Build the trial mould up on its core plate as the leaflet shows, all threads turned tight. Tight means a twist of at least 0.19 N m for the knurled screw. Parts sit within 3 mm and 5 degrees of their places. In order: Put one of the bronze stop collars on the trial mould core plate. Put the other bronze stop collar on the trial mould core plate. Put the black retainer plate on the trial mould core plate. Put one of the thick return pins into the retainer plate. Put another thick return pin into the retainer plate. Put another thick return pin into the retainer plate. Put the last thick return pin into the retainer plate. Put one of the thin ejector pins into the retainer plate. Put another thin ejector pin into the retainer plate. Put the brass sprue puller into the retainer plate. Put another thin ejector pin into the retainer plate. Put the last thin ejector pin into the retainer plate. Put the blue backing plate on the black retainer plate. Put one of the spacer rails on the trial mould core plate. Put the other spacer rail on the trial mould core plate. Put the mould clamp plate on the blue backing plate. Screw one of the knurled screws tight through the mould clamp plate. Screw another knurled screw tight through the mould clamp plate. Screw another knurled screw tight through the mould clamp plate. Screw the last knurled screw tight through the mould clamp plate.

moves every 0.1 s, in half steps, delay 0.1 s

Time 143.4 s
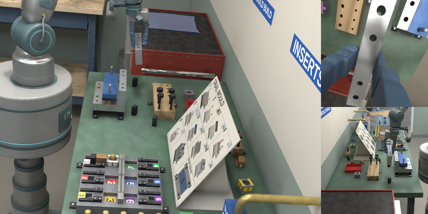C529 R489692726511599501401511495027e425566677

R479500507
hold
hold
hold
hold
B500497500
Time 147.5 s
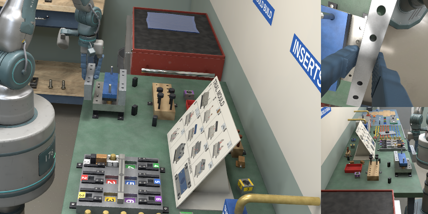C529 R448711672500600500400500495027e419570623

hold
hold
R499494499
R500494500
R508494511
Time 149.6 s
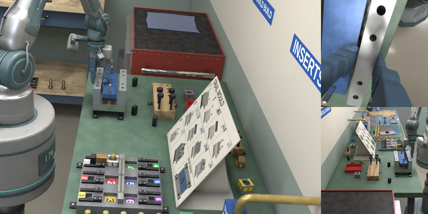C529 R456718682500600500400500495027e426576633

hold
hold
hold
R496498499
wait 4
R496478496
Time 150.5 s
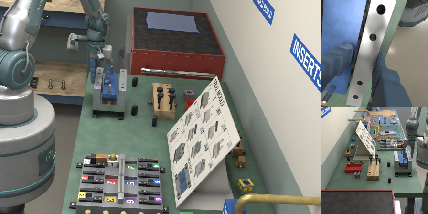C529 R456719682500600500400500495038e426577634

R497460494
R500450483500502500500
R503452466500506500500
R511462434500510500500
R519474404499514499500
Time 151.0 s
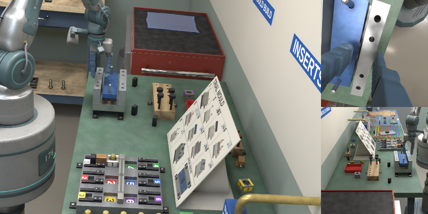C529 R456710679500600500400500497038e422572626

R522484390499516499500
R522492387500518500524
R522496387500518500500
R523498389497518500500
R523500389497516500500
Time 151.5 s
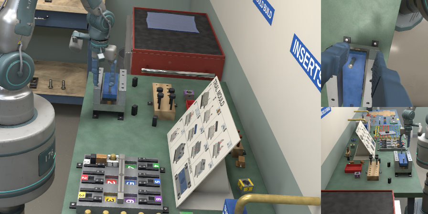C529 R463706648500600501401499513061e420565606

R522504387499516499500
R523504386497518497500
R523504386496518499500
R523504389497516500500
R522506387497516500500
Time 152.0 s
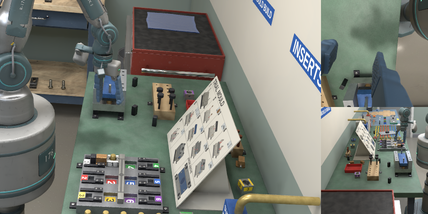C529 R468707621500600501404499528062e419563597

R523506386497518497500
R523508386497518497500
R523508386497516500500
R525508387497516500500
R525508387496518499500
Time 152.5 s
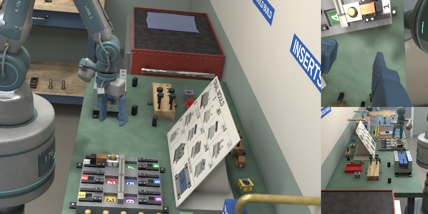C529 R475709591500600501409499542062e423564588

R522508387496518499500
R522508387497518500500
R523510386497516500500
R525510387497516500500
R523510389497518500500
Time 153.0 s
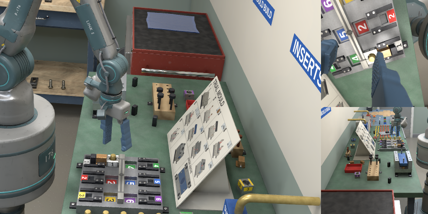C529 R481712561500600501417499556062e431567576

R523510389497518500500
R525510387497516500500
R525510387496516499500
R523510389497518500500
R523510389497518500500
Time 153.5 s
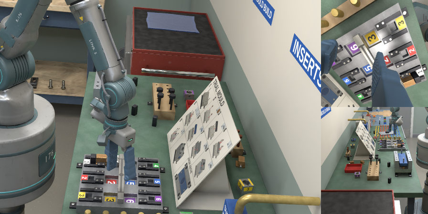C529 R488715532500600501427499569062e439573561

R525510390497516500500
R525512390497516500500
R525512390497518500500
R523512389497518500500
R523512389497516500500
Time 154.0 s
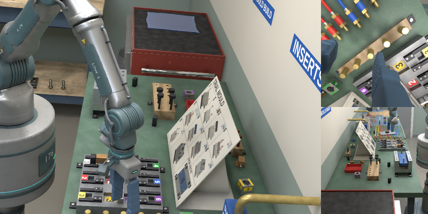C529 R494718502500600501439499579062e445583545

R525512390497516500500
R525514393497518500500
R525514393497518497500
R523516392497516497500
R523518392497516500500
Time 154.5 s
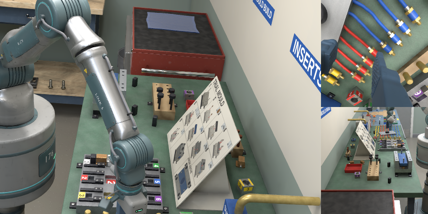C529 R501722472500600501453499588062e450598528

R522520396497516500500
R520522411499514499500
R515520430499512499500
R509516458
R505512482
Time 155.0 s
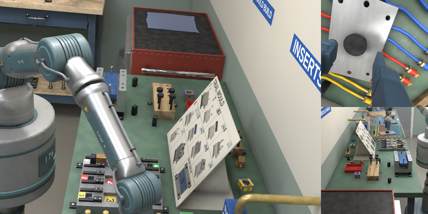C529 R506728446500600501465499594062e454619514

hold
R499500501
hold
hold
hold
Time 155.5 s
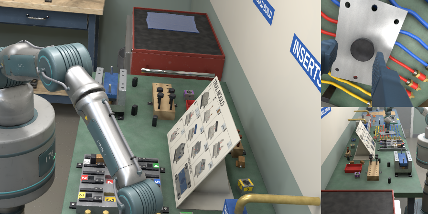C529 R507730444500600500466500594062e455623512

hold
R500496506
hold
R500496506
hold
hold
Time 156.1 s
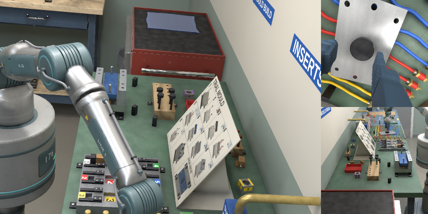C529 R507731444500600500466500594062e455622512

R497508503500502500500
R497522503
R499534501499502499500
R500538503
R499530501500502500500
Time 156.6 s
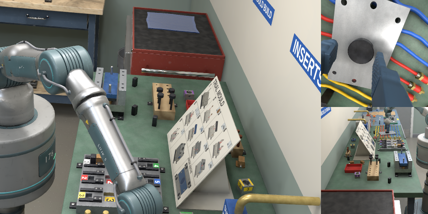C529 R507736444500600500467500594062e456626511

R500516500
R499508501
R497502503
hold
R499498501
